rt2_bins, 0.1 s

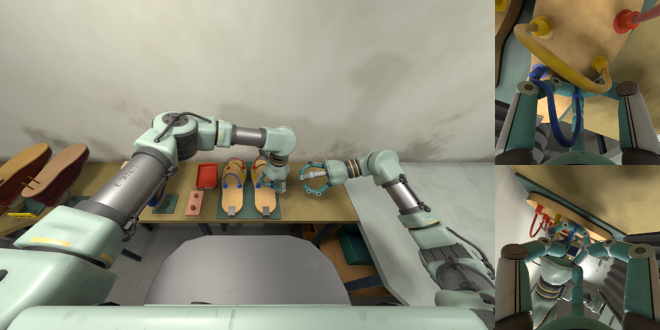R 456 -193 94, 8 87 -48, -100 10 1, 37, tips 0 -27 133, 22 13 133, -23 13 133. L 471 -100 35, 2 1 -100, 87 -48 1, 8, tips 0 10 130, 10 -7 132, -11 -6 132. Base. Head 0 49. Camera 102 -2 582, 66 0 -75, 0 -100 0

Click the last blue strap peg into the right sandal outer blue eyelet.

0 128 128 128 128 128 128 190 128 128 128 128 128 128 128 128 128 128 128 128 128 128 128 255 128 128 128 128 128 128 128 128 128 128 128 128 128 128
